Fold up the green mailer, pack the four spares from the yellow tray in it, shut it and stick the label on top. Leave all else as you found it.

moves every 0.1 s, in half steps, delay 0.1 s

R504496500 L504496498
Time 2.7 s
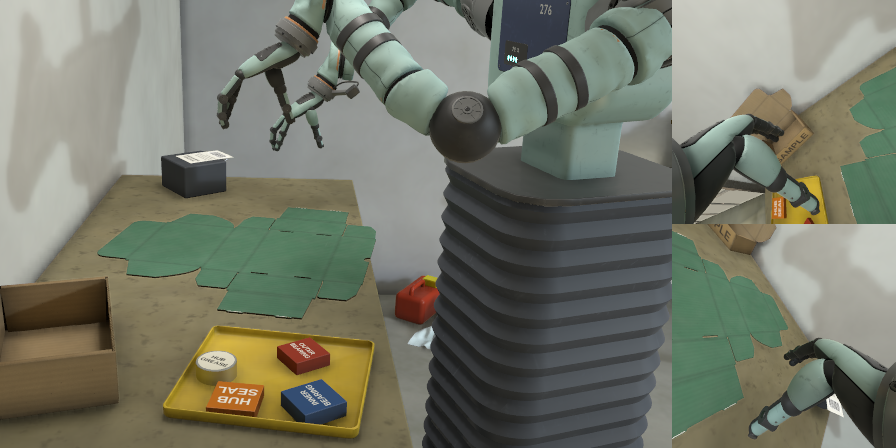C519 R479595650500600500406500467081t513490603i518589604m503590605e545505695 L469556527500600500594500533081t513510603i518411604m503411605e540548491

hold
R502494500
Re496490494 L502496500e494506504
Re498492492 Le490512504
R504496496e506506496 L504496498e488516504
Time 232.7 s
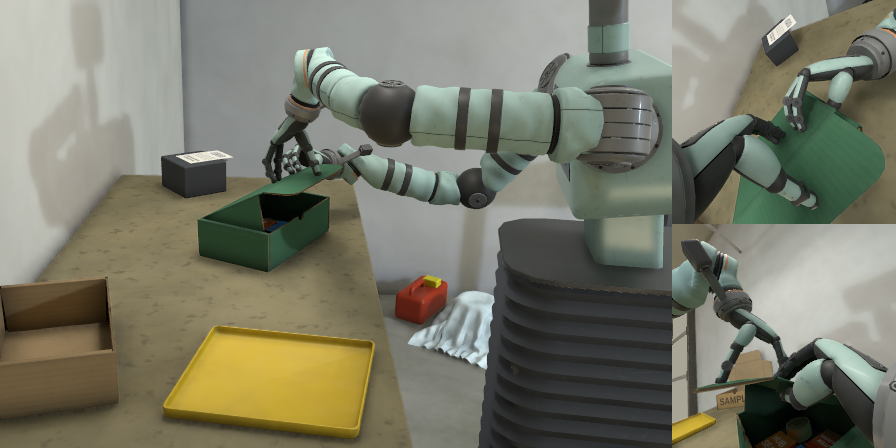C519 R482597605486520403417444500001t499534601i517544603m505552605e578615649 L480595593523596487584473453079t513507604i518415605m503415605e518550519

Ri500486493
hold
L504506498500502500500t499496501i500503500m501503500
L504508498504500506500t499493500i500506500m500505500
L506510498508496514500m500506500
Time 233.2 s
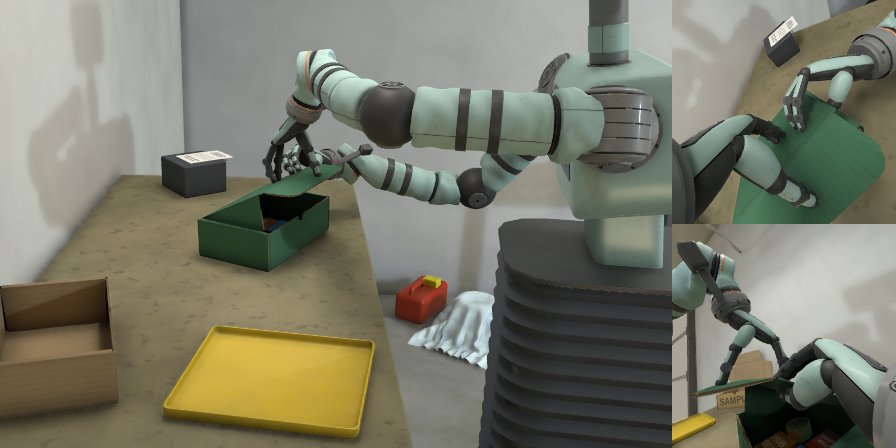C519 R482597605486520403417444500001t498534601i516543603m504551605e578615649 L480595593522597487584474453079t513507604i518416605m503415605e518550518

L508512498511496518500i500506500m500506500
L506512500511496518500t500492501m500506501
L504516498513498524500t500495501i500502501m501502501
L504518498515498530500t501482501i500511501m501506500
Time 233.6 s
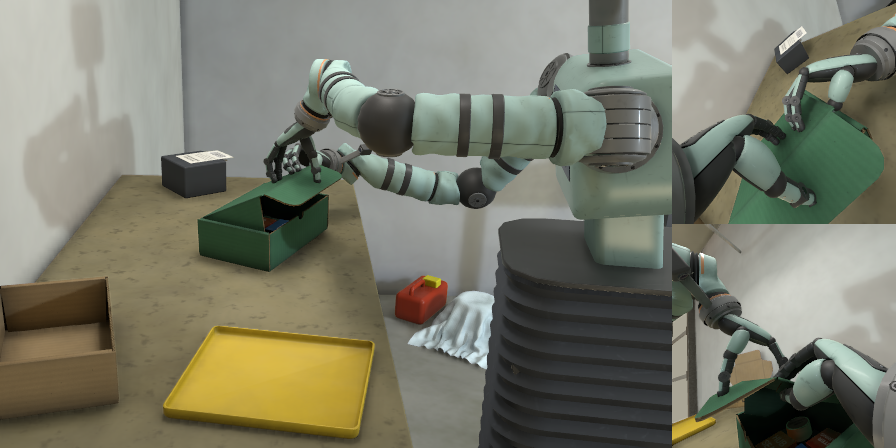C519 R482597605486520403417444500001t498534601i516543603m504551605e578615649 L481597593510599495588489454073t513505604i518420605m503418605e518552513

L502516498515500528500t501467499i500520500m501510500
L500514500513500524500t502457495i499527498m500514499
L500512500509500518500t502468497i499522499m500510500
L502510498504500510500t501482497i500518498m500508499
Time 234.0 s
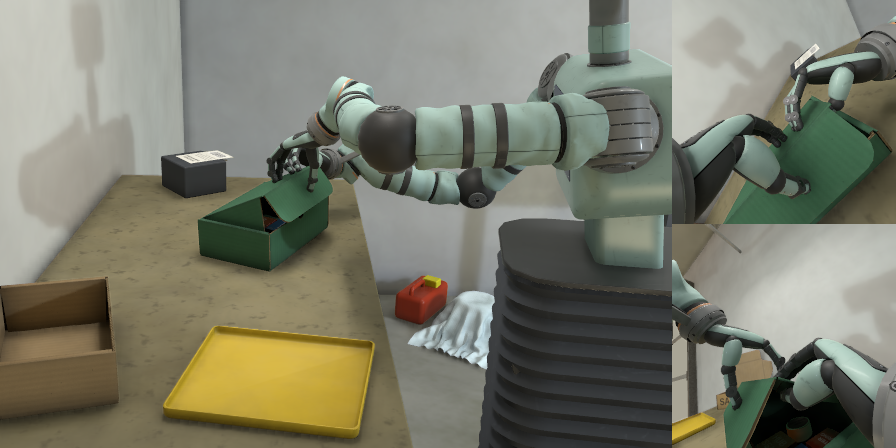C519 R482597605486520403417444500001t498534601i516543603m504551605e578615649 L480599594487599507588515455046t512485605i518427606m503425605e518558506

L502508498502500502500t501497499i500511499m500504500
Lt501504500i500506500m500501501
Lt501508500i500502500m500499501
hold
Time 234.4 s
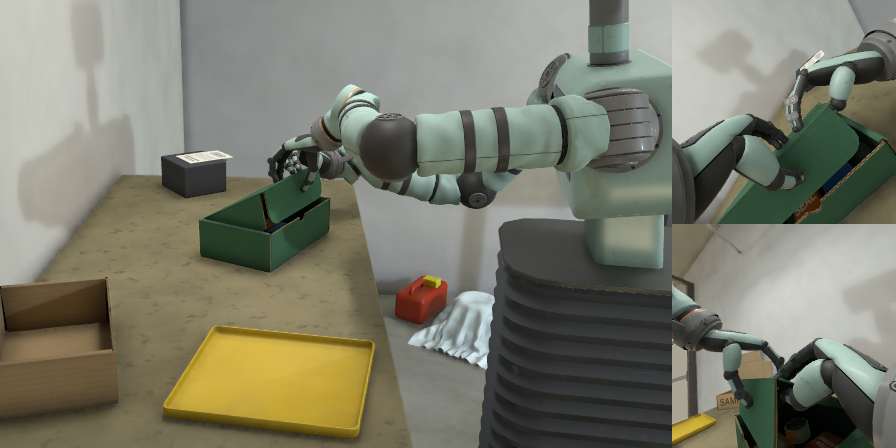C519 R482597605486520403417444500001t498533601i516543603m504551605e578615649 L479600594483598509587519455046t512486605i517428605m503427605e518559505

Lt501504500i500502500m500499500
Lt500503500i500502500
Lt500503500i500501500m500499500
hold
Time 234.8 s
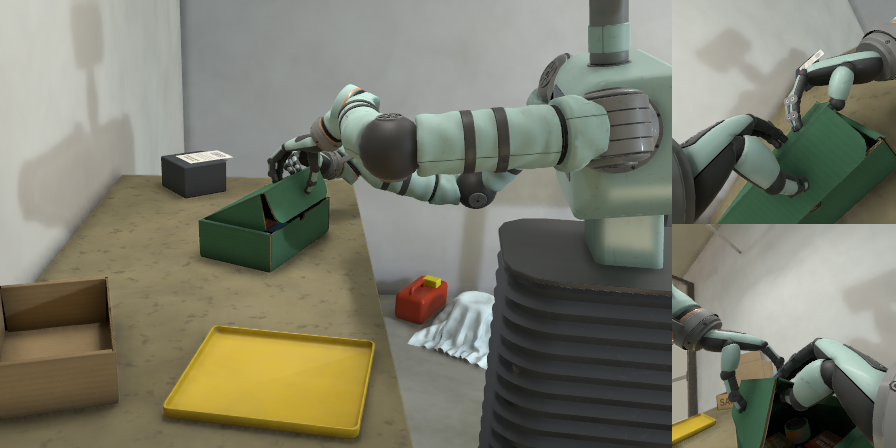C519 R482597605486520403417444500001t498533601i516543603m504551605e578615649 L479600594484598509588518455054t513492604i517427605m503425605e518559505

Lt500501500
Lt500501500
Li501501500
hold
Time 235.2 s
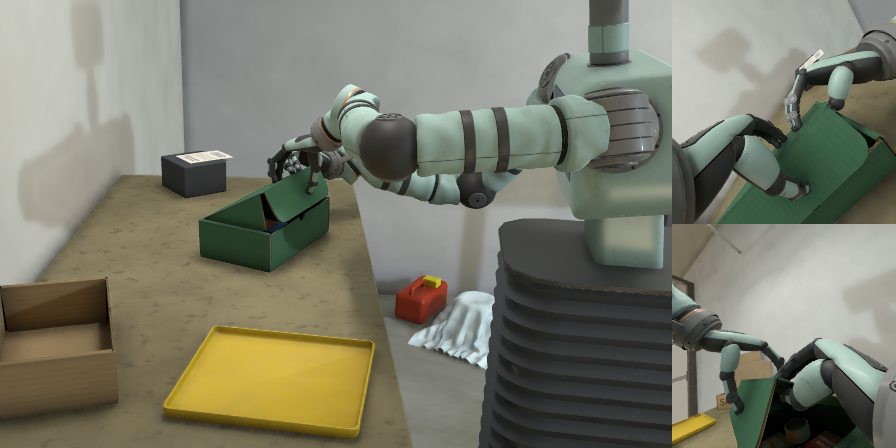C519 R482597605486520403417444500001t498533601i516543603m504551605e578615649 L480600594484598509588518455057t512495604i517426605m503425605e518559505

Rt517531484
Lt500498500i500503500m500501500
L500506500500500504500t501494500i500506500m500502500
L500506500504500508500
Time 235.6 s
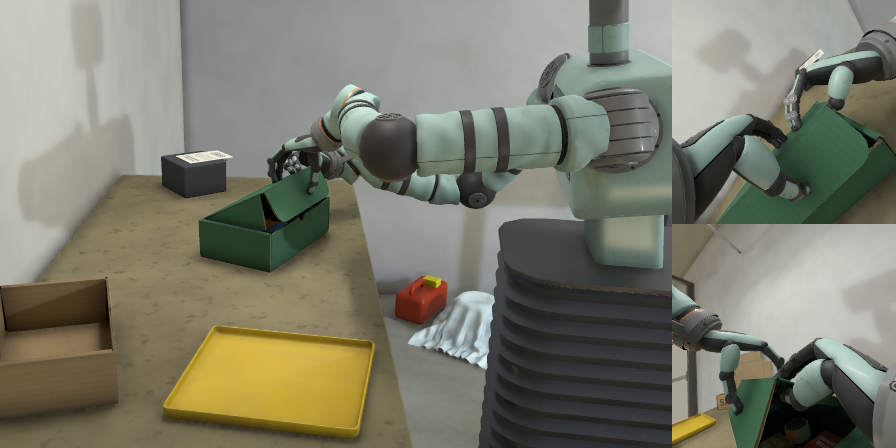C519 R482597605486520403417444500001t498533601i516543603m504551605e578615649 L479600594483598509587519455058t512496604i518426605m503425605e518559505

L498506500504498510500
L498504500504498510500i500504501
L498504500504500510500
L498504500506498510500
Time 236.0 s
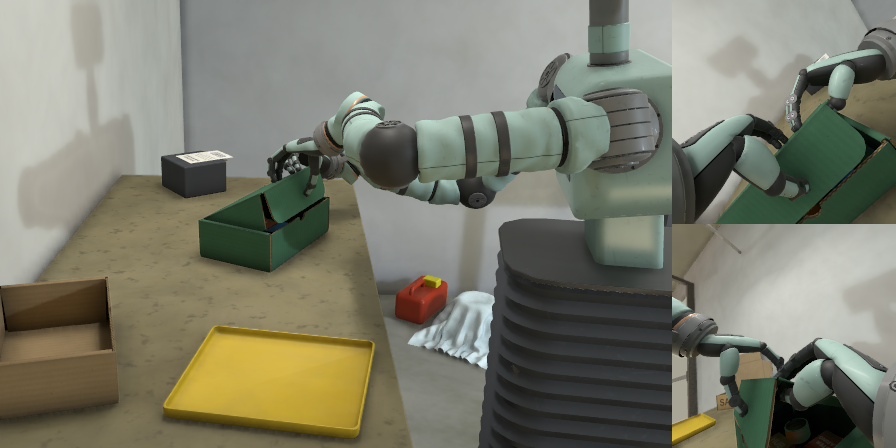C519 R482597605486520403417444500001t498533601i516543603m504551605e578615649 L479600595476596512586527457054t513494604i517429605m503426605e518561505

L496504500506498512500
L496504502504498512500e502510502
L496504502504498510500t500496501
L496504502504498510500
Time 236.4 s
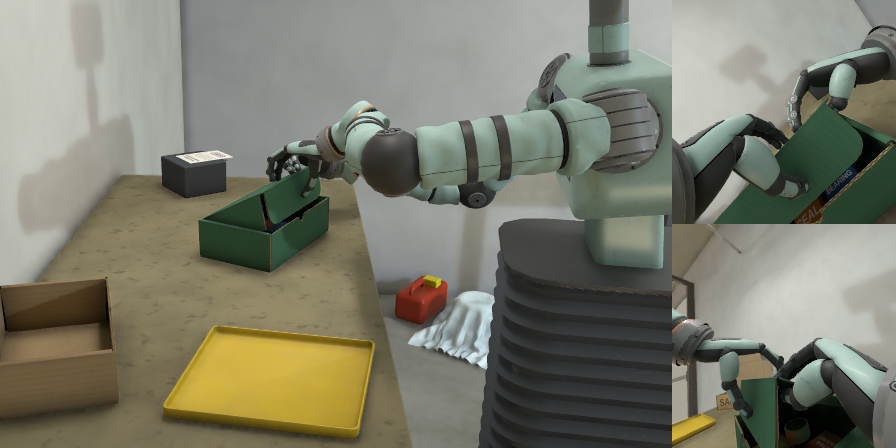C519 R482597605486520403417444500001t498533601i516543603m504551605e578615649 L478601595468593516584536459052t512493604i517431606m503426605e519564504

L498502500504500508500
L500500500502500504500
Lt501496500
hold
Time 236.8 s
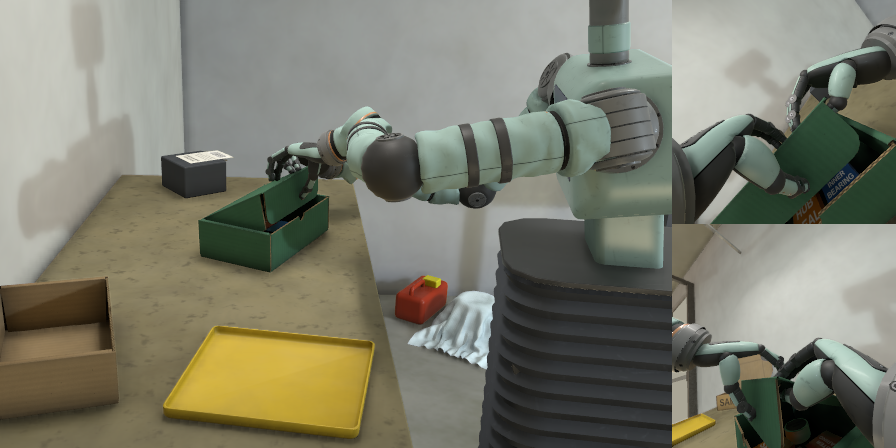C519 R482597605486520403417444500001t498533601i516543603m504551605e578615649 L477601595465592518582540460052t512493605i517431606m503426605e519565503

Rt514526488i501489494m500493496
R506498500502500500500t505510497i500496498m500497499 L498500500
R508498502500500500500t500499500i499501500m499500500
R510498504t500498500i497502500m500501500
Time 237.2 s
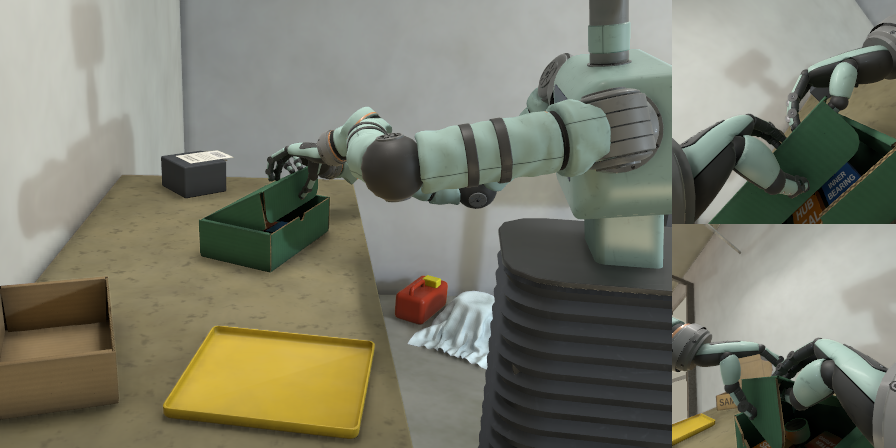C519 R482597605486520403417444501002t498533601i518543603m504552605e578615649 L477601596465592518582540460051t513492605i517431606m503426605e519566503

R512500508t501498500i499502500m500502500
R515502518t501498500i499502500m500503500 Lt500494500i500504500m500504500
R519502525t502495500i499504500m500505500
R521502533t509488502i500512501m500510500 Lt500493499
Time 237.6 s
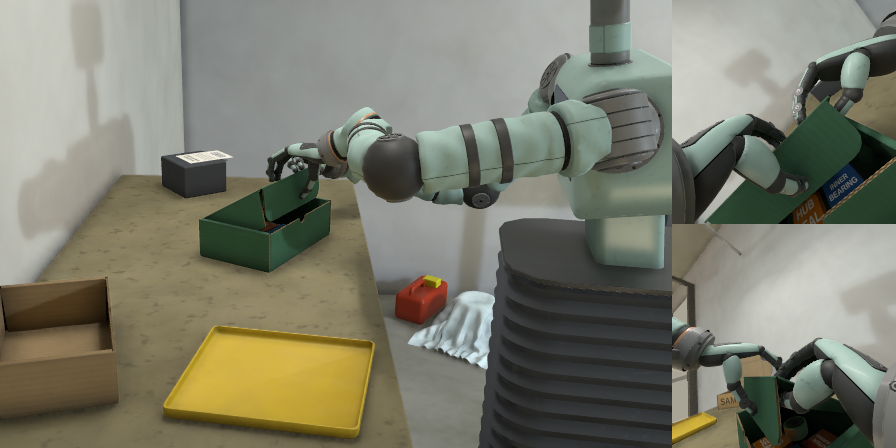C519 R484598608486520403417444500011t497528601i516548604m504555605e580616650 L477601595464592518582540460049t513492605i517432606m503428605e519566504

R523500539t512488503i501514501m500510500
R529498545t513492503i502511501m499505500
R533496551t509496502i501503501m499499500 Lt500494500
R534492559t504501500i501499500m500496500 L500498500
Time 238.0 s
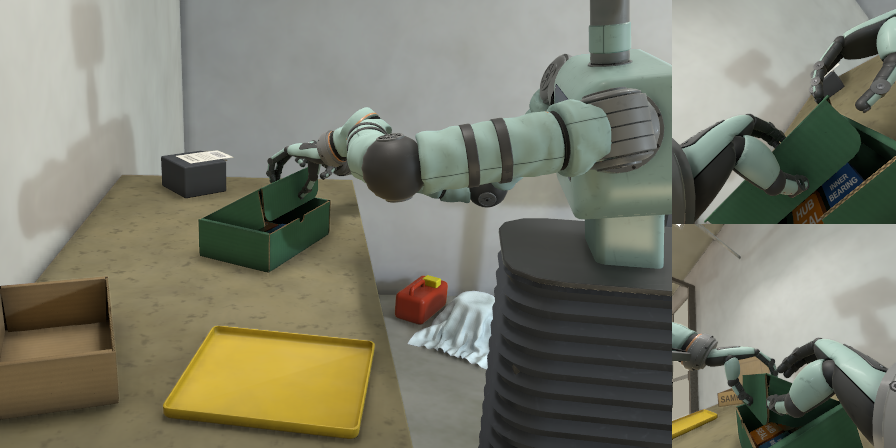C519 R491598619486520403417444500034t511517604i517562605m503563605e587616657 L477601596464592518582540460047t513491604i517432606m503430605e519566504

R534490563t501502500m500497500 L500500500500498502500
R529488551 L502504500
R523486535 L504508498502500504500
R521486533504498504500 L504510496504500506500
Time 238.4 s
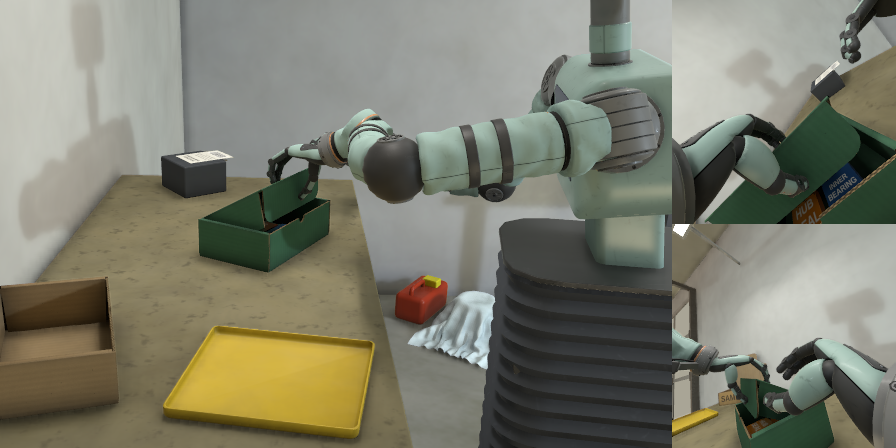C519 R497596630486520403417444500029t513518604i518560605m504560605e591615662 L477602596463591518582541461047t512491604i517432606m503430605e519566504

R521484537510496506500 L504512496504500508500
R513486530516492510500 L504514498502500508500t501493500i500506499m500502500
R501490518522490515500 L504516498502500508500
R492492510527490517500 L504516496504500508500
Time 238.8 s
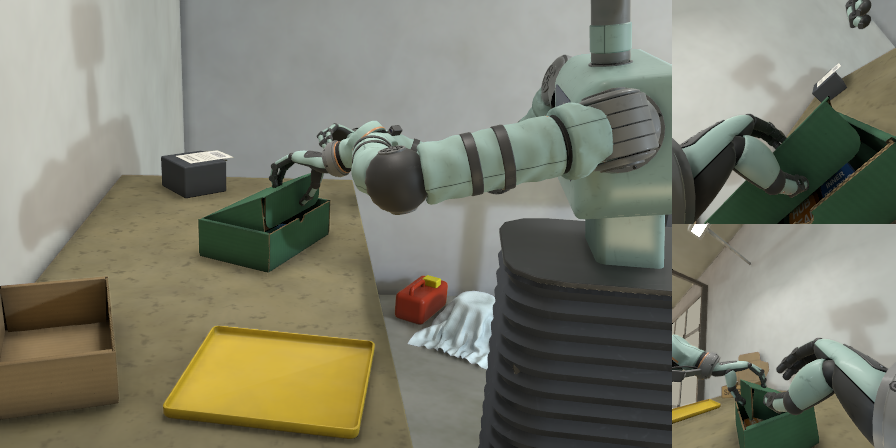C519 R500594638489530405422438489029t513519604i518560605m504560605e591611668 L478605595457588521579547462047t512491605i517432605m503431605e521571502

R490492506526490515500 L504514496504500506500
R494494502516494510500 L502510498502500504500
R500496500506498504500
hold
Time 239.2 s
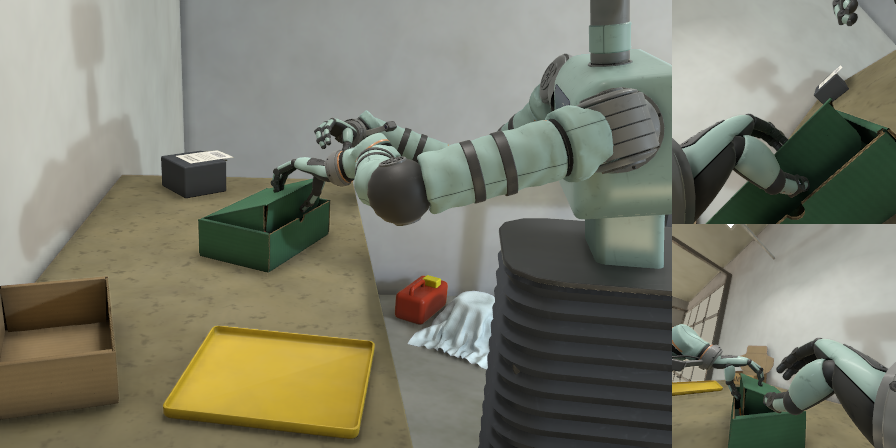C519 R498594639490541409428434478029t513519604i518560605m504560605e587607670 L479607595454586523577551463047t513491605i517433605m503431605e522574502

hold
hold
Lt501491499i500504500
R500498498
hold
R500498498
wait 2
R498496502512496508500 L510492492496502492500t501494500i500504500
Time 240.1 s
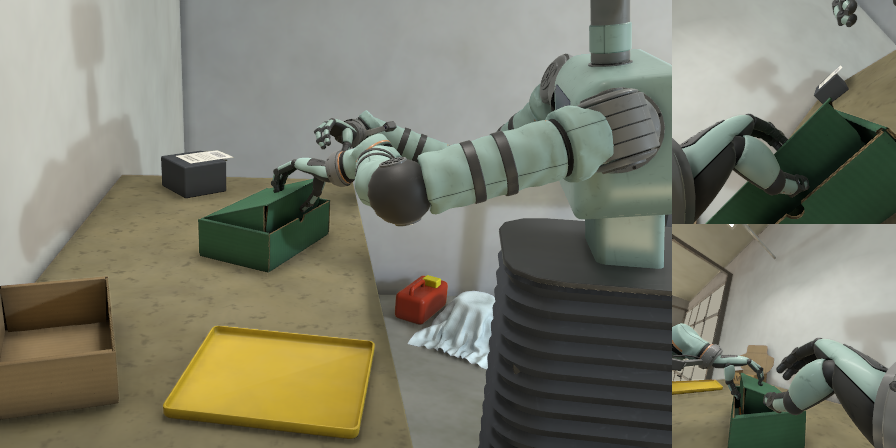C519 R498594639490541409428435478029t513519604i518560605m504560605e587607670 L479607595454586523577551463046t513491605i517432605m503431605e522574502

R492494504524490515500 L520486485492504486500t500498500i500501500e494472488
R492494504527488517500 L518490485489502482500t500501500i500501500m500500499e492468494
R494494502524490515500 L514496490489500478500t500502500i500499500m500499500
R496494502518494511500 L512500494489500476500t500504500i500499500m500498500
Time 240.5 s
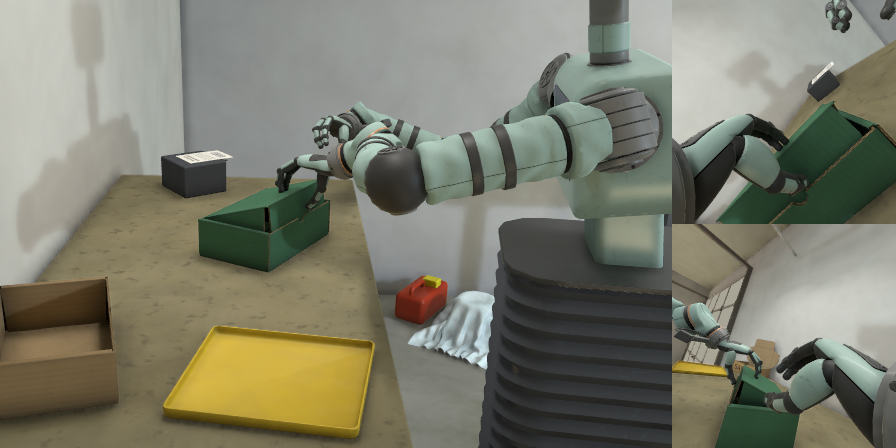C519 R496594641491556418438432460029t513519604i518560605m504560605e581603672 L482606593466592517583538458048t513490605i517430605m503429605e520568500

R498494500512496508500 L510502494489500478500t500504500i500499500m500498500
R502496498506498504500 L510506494489500480500t500506500i500495500m500496500
R502496498502500502500 L510508494491500482500t500509500i500491500m500491500
L510512494494500488500t500507500i500491500m500491500
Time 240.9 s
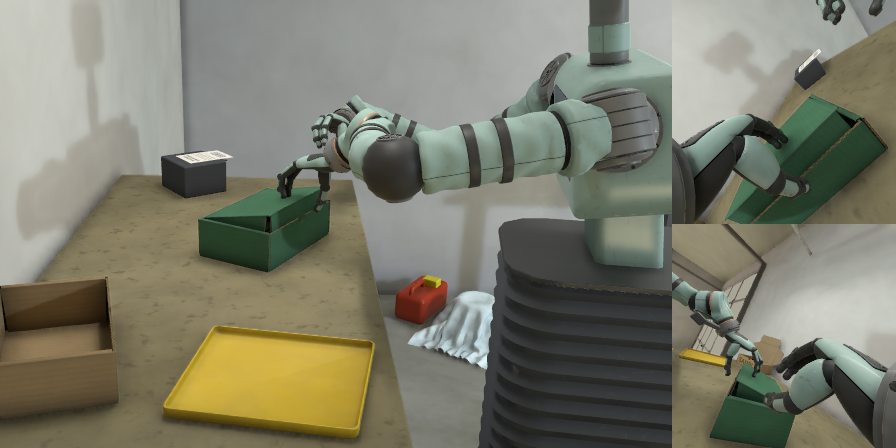C519 R496594641491560421441432456029t513519604i518560605m504560605e580601672 L484608592479597511587523456058t513495605i517426605m503425605e519565502

L510514494496500492500i500493499m500493500
L508516494498500494500
L504516496
L502512498i500502501
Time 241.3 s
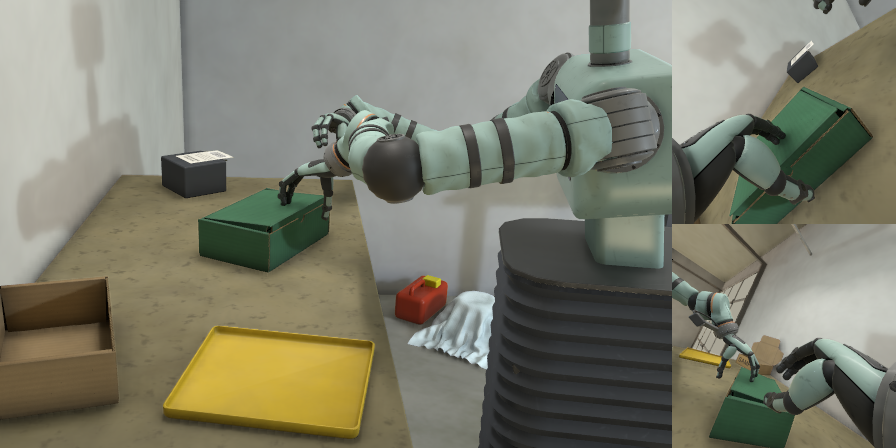C519 R496594641490560421441432456029t513519604i518560605m504560605e580601672 L486611591484598508588517456071t513501605i517417605m503416605e519566502

L502508498i500503501m501501501
L502506498
Li500502500m501502501
L502494498m500503500
